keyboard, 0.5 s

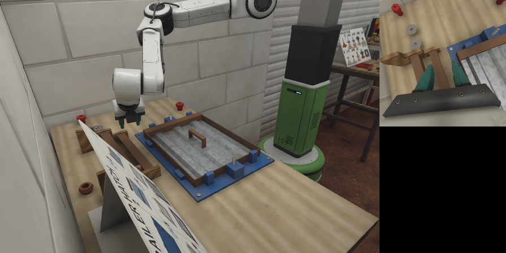R -227 379 749, -22 81 54, 93 0 37, 44. Base. Camera 493, -2 48 88, 100 4 0

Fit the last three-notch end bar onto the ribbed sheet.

> a14 f36 s12 i8 q10 j4
